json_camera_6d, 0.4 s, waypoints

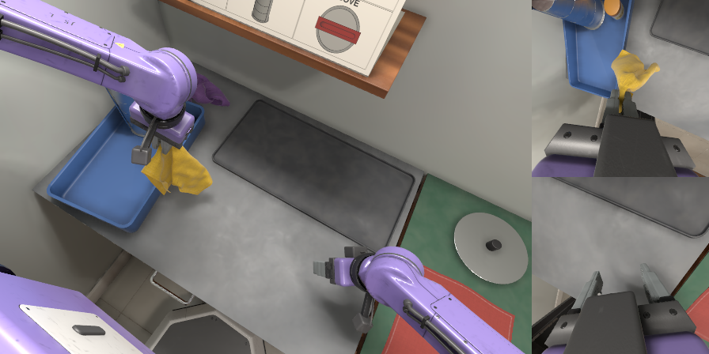R 151 200 693, -25 20 95, 97 5 25, 70. L -205 -66 621, -30 32 90, 87 49 11, 10. Base. Camera 798, 4 -45 -89
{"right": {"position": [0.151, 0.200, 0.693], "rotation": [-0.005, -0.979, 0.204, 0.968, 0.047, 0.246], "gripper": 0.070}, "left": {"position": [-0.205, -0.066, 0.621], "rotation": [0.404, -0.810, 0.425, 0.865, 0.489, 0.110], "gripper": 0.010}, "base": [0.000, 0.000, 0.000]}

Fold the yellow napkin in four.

{"right": {"position": [0.146, 0.202, 0.688], "rotation": [-0.147, -0.983, 0.109, 0.955, -0.113, 0.273], "gripper": 0.070}, "left": {"position": [-0.143, -0.032, 0.618], "rotation": [0.405, -0.811, 0.422, 0.888, 0.459, 0.029], "gripper": 0.007}, "base": [0.000, 0.000, 0.000]}
